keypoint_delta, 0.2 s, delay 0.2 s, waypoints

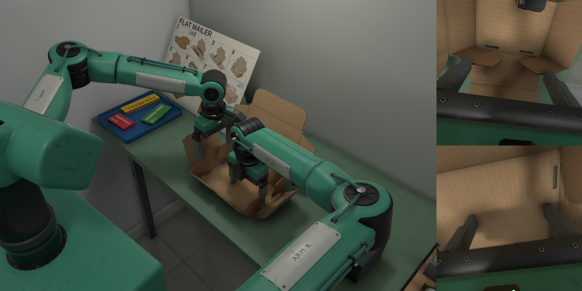R 63 811 753, 1 100 1, 68 0 -73, 100. L -31 743 865, -1 100 -3, -74 -3 -67, 110. Base. Camera 826, -2 65 76, 100 3 0

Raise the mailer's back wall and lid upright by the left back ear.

R502515499495500504500502497 L502513503497500497504500503 B500500500
